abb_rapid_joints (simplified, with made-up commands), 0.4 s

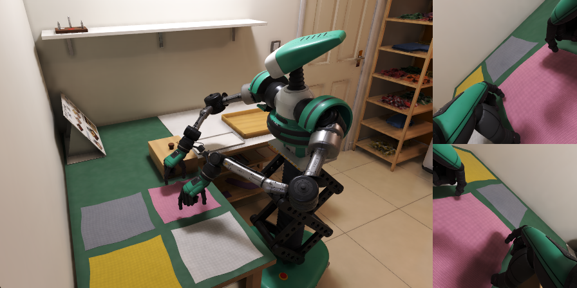R joints 67 44 -75 102 40 -61 50, 558 -111 40, 2 1 -100, 97 23 2, 48, tips 15 3 124, 15 89 125, 6 43 74, -10 40 66, -21 39 60. L joints 58 37 -66 105 27 -77 60, 539 88 42, 2 1 -100, -100 3 -2, 56, tips 15 2 124, 16 -95 125, 6 -44 74, -10 -41 66, -21 -38 60. Torso joints 245. Base. Camera 801 1001 815, -33 -82 -47, -93 37 0
T_ROB_R: MoveAbsJ [67.4,44.5,-75.3,102.4,39.7,-60.8,50.3], v10, fine, tool0;
T_ROB_R: g_MoveTo 47.9;
T_ROB_R: Set_thumb [15.0,3.1,124.3];
T_ROB_R: Set_index [14.8,88.9,125.3];
T_ROB_R: Set_middle [6.1,43.2,74.2];
T_ROB_R: Set_ring [-9.9,40.3,66.0];
T_ROB_R: Set_little [-21.3,38.8,60.0];
T_ROB_L: MoveAbsJ [58.0,36.9,-65.8,105.5,27.2,-77.1,60.4], v10, fine, tool0;
T_ROB_L: g_MoveTo 56.2;
T_ROB_L: Set_thumb [15.5,2.0,124.4];
T_ROB_L: Set_index [15.7,-94.5,125.3];
T_ROB_L: Set_middle [6.5,-43.9,74.4];
T_ROB_L: Set_ring [-10.3,-40.6,66.4];
T_ROB_L: Set_little [-21.4,-38.5,59.8];
Set_torso [244.7];
Set_base [0.0,0.0,0.0];

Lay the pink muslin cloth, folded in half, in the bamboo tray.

T_ROB_R: MoveAbsJ [67.0,43.9,-75.6,101.6,39.5,-60.7,50.2], v20, fine, tool0;
T_ROB_R: g_MoveTo 39.7;
T_ROB_R: Set_thumb [15.0,11.6,124.6];
T_ROB_R: Set_index [15.0,82.8,125.6];
T_ROB_R: Set_middle [6.1,44.2,74.2];
T_ROB_R: Set_ring [-9.9,39.8,66.4];
T_ROB_R: Set_little [-21.3,38.8,59.0];
T_ROB_L: MoveAbsJ [57.4,36.5,-66.2,104.8,26.2,-76.7,61.1], v20, fine, tool0;
T_ROB_L: g_MoveTo 40.3;
T_ROB_L: Set_thumb [15.1,-10.6,124.4];
T_ROB_L: Set_index [15.3,-83.4,125.4];
T_ROB_L: Set_middle [6.5,-42.9,74.4];
T_ROB_L: Set_ring [-10.3,-40.6,65.4];
T_ROB_L: Set_little [-21.4,-39.5,59.3];
Set_base [-0.1,0.0,0.0];
